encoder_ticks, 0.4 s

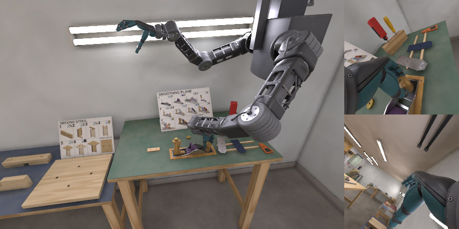R joints 67 -2 -43 78 1 -45 37, 720 126 651, 75 34 -57, 52 24 82, 96, tips 15 -12 123, 21 106 124, 4 106 125, -13 107 122. L joints 43 43 -86 93 94 -60 -90, 327 125 48, -2 0 -100, 61 79 -1, 34, tips 15 -22 125, 24 -71 126, 7 -70 126, -10 -40 66. Torso joints 599. Base. Camera 436 903 680, 11 -87 -47, -99 -10 -5
2808,2022,1557,2941,2061,1536,2473,96,15,-12,123,21,106,124,4,106,125,-13,107,122,2537,2538,1075,3109,3120,1366,1021,34,15,-22,125,24,-71,126,7,-70,126,-10,-40,66,599,0,0,2048

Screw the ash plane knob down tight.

2808,2022,1557,2940,2061,1536,2473,96,15,-12,123,21,106,124,4,106,125,-13,107,122,2537,2539,1075,3108,3119,1366,1020,16,18,-51,116,22,-55,121,5,-57,120,-10,-41,61,599,0,0,2048
